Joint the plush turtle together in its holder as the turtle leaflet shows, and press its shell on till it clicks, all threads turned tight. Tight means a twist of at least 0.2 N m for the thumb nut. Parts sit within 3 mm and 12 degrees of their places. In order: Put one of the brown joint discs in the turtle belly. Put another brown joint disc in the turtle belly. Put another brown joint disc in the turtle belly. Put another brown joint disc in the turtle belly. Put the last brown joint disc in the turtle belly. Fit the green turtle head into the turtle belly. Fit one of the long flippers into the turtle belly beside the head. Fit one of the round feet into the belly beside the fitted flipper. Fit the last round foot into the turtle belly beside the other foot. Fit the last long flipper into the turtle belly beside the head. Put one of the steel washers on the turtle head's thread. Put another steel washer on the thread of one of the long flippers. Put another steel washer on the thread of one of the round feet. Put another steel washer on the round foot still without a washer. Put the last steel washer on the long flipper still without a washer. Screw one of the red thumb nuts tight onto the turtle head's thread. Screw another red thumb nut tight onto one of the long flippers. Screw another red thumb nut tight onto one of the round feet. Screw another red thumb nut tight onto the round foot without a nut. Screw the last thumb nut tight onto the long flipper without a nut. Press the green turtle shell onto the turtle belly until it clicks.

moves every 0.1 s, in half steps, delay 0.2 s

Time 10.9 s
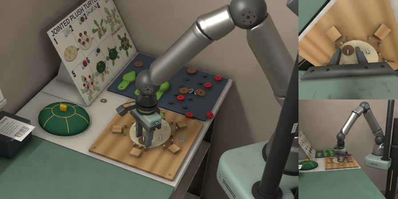C537 R519772554499600500444500583044e581648550

R501446502502504499500
R512428515503520503500
R524430532504536505500
R545456554505542507500
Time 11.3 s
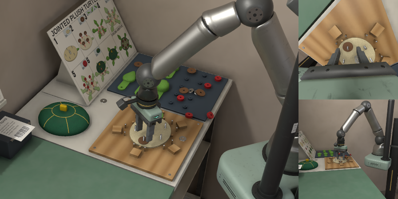C537 R521760557498600502453497588049e588643548

R558488573506542506500
R563504582505544507500
R563508582505544509500
R565508581505542509500
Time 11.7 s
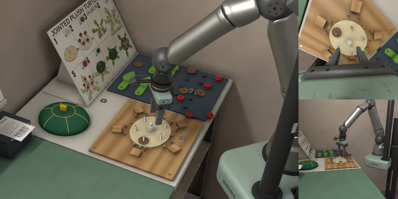C537 R533757573494600507485492599049e600638548

R565508581503542509500
R565508581503542509500
R565508581503542509500
R565508581502542512500
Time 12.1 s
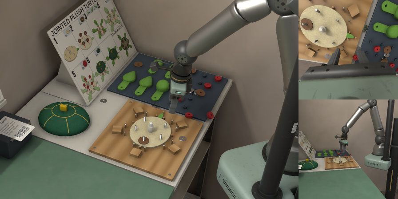C537 R546759588490599512514490599049e607636550

R565508581502542512500
R565508581502542512500
R563508582500542513500
R563508582500542513500
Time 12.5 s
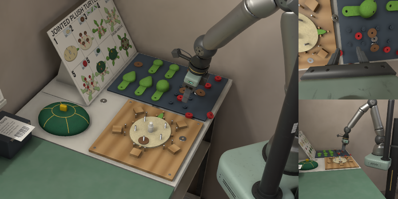C537 R560761606485597517546491589049e611635554

R561510576500540513500
R544518559501532510500
R524526538501522508500
R509520518499512504500
